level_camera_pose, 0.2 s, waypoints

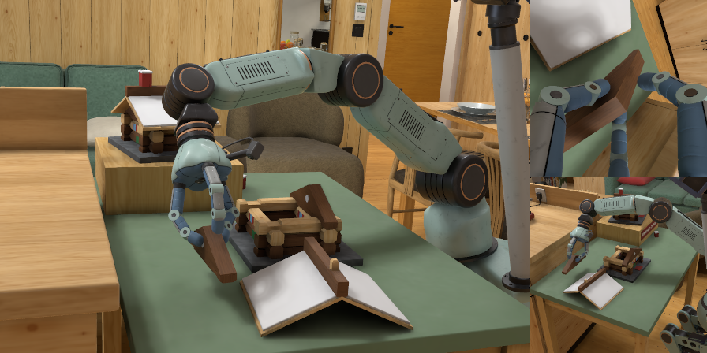R -60 329 930, 23 73 -64, -68 -34 -64, 33, tips 0 -20 146, 28 16 147, -18 11 146. Base. Camera 426, 1 25 97, 100 -6 0
R485582482523573436432466436033t500500500i500500500m500500500 B500500500

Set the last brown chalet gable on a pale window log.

R489576492522574436431465436018t500506498m505493497
